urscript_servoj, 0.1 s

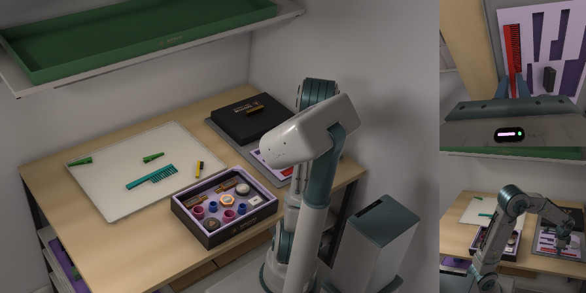R joints 45 21 -8 113 4 46 39, 345 -350 27, 0 0 -100, 100 -5 0, 19. Torso joints 355. Base. Camera -473 721 1145, 60 -49 -63, -61 -79 4
servoj([0.7776, 0.3729, -0.1322, 1.9650, 0.0700, 0.8099, 0.6745])
rq_move(210)
set_torso([0.355])
set_base([0.000, 0.000, 0.0000])

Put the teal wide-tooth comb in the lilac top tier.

servoj([0.7268, 0.3145, -0.1307, 1.9666, 0.0562, 0.8656, 0.7360])
set_base([0.000, 0.000, -0.0003])
